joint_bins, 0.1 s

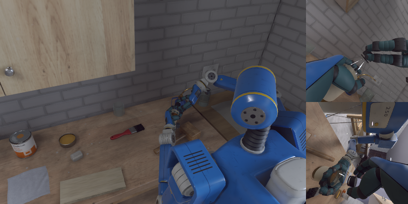R joints 64 58 -50 101 -48 59 55, 545 -20 256, 47 68 -56, -84 54 -5, 42, tips 15 19 125, 24 76 126, 6 75 125. L joints 9 6 -22 110 38 -22 56, 571 -52 182, 27 -96 -1, -95 -26 -18, 6, tips 21 -35 122, 25 -69 125, 5 -44 106. Torso joints 650. Base. Camera -274 547 995, 72 -36 -59, -43 -90 3

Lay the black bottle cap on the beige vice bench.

134 130 123 129 125 125 145 116 128 128 128 128 128 128 128 128 128 128 128 128 128 128 128 128 0 128 128 128 128 128 128 128 128 128 128 128 128 128
